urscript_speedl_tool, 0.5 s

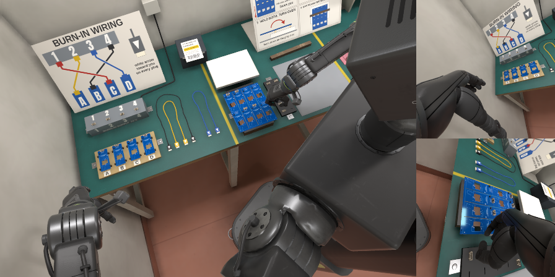R 191 877 524, 28 96 -7, -92 29 28, 5, tips 15 27 90, 15 52 92, 5 37 62, -8 34 56, -18 33 50. L -305 581 105, 0 100 0, 76 0 -65, 81, tips 13 10 103, 18 -89 104, 3 -90 105, -11 -90 102, -24 -88 86. Base. Camera 1738, -8 91 41, 100 9 0

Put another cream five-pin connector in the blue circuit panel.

speedl(in_tool([-0.007, -0.044, 0.052, -0.48, 0.21, 1.44]), a=5) # right
rq_move(241) # right
set_thumb([0.000, 0.000, 0.000]) # right
set_index([0.000, 0.000, 0.000]) # right
set_middle([0.000, 0.000, 0.000]) # right
set_ring([0.000, 0.000, 0.000]) # right
set_little([0.000, 0.000, 0.000]) # right
speedl(in_tool([0.000, 0.000, 0.000, 0.00, 0.00, 0.00]), a=5) # left
rq_move(0) # left
set_thumb([0.000, 0.000, 0.000]) # left
set_index([0.000, 0.000, 0.000]) # left
set_middle([0.000, 0.000, 0.000]) # left
set_ring([0.000, 0.000, 0.000]) # left
set_little([0.000, 0.000, 0.000]) # left
set_base([0.000, 0.000, 0.000])
